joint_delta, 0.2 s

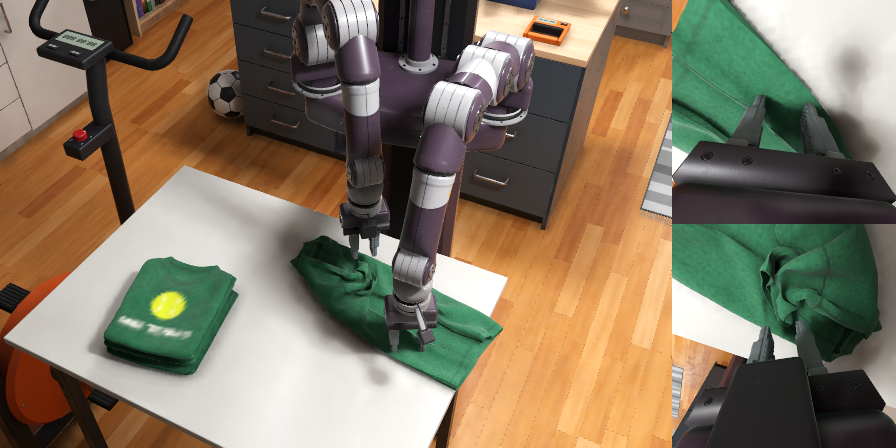R joints -33 17 65 85 0 13 6, 315 -27 869, -1 -1 -100, 45 -89 0, 30. L joints -10 70 0 88 -1 22 -150, 497 110 822, 0 1 -100, 32 -95 -1, 44. Torso joints 787. Base. Camera 1371 232 1984, -69 -21 -69, -28 96 -1

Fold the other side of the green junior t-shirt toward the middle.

R495544504468499485473500 L499500502502500497501500 B500500500
